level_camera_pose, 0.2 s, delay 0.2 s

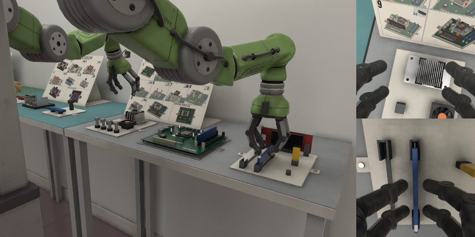R 243 260 697, 1 100 0, 83 -1 -56, 17, tips 19 -16 147, 18 16 147, -18 16 147, -18 -16 147. L -213 171 1126, 18 90 39, 91 0 -42, 70, tips 18 43 147, 18 -43 146, -18 -42 147, -18 43 146. Base. Camera 1192, 0 25 97, 100 -1 0
R561565424501600500583499444017t500500500i500500500m500500500r500500500 L447543531518590539591500458070t500500500i500500500m500500500r500500500 B500500500

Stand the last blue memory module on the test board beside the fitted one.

R561567424501600500583499444017m500501500 Lr500499500
